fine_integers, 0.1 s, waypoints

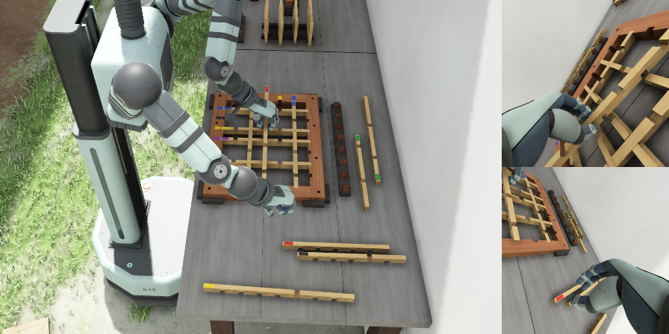R 441 -396 151, 1 2 -100, 90 43 1, 17, tips 12 24 105, 20 54 106, 5 54 106, -9 34 56. L 408 -17 64, 5 11 -99, -100 3 -4, 7, tips 12 -30 104, 20 -50 105, 5 -50 105, -8 -36 47. Base. Camera 397 -1126 1160, -2 65 -76, 100 4 1
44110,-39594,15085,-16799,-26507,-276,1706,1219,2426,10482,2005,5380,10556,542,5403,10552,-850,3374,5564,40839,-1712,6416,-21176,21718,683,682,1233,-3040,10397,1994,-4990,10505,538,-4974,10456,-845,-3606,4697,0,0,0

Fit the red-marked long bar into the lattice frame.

44130,-39641,15157,-16700,-26545,-286,1599,1246,2498,10391,1964,5389,10554,539,5397,10554,-854,3400,5517,40734,-1550,5617,-21758,21748,322,0,1341,-4838,9697,1842,-4088,10178,482,-4168,10082,-843,-3609,4689,-23,-31,-1
